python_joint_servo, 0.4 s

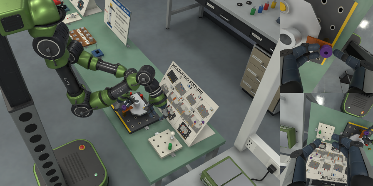R joints 29 4 124 -24 -95 -150, 423 -463 318, 0 0 -100, -36 93 0, 28, tips 0 -23 146, 12 22 146, -12 22 147. L joints -44 25 54 34 -99 61, 396 -161 85, 1 1 -100, -95 -31 -1, 32, tips 0 25 129, 12 -24 131, -12 -24 130. Torso joints 791. Base. Camera -77 -1159 1367, 35 60 -72, 86 -50 0
right.servo_j([0.510, 0.077, 2.157, -0.420, -1.651, -2.610])
right.gripper.move(0.028)
right.move_thumb(0.000, -0.023, 0.146)
right.move_index(0.012, 0.022, 0.146)
right.move_middle(-0.012, 0.022, 0.147)
left.servo_j([-0.762, 0.441, 0.943, 0.593, -1.726, 1.070])
left.gripper.move(0.032)
left.move_thumb(0.000, 0.025, 0.129)
left.move_index(0.012, -0.024, 0.131)
left.move_middle(-0.012, -0.024, 0.130)
torso.move(0.791)
base.move(0.000, 0.000, 0.000)

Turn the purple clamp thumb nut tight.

right.servo_j([0.511, 0.078, 2.155, -0.420, -1.650, -2.610])
left.servo_j([-0.760, 0.213, 1.278, 0.635, -1.167, 1.958])
left.gripper.move(0.031)
left.move_index(0.012, -0.023, 0.131)
left.move_middle(-0.012, -0.023, 0.130)
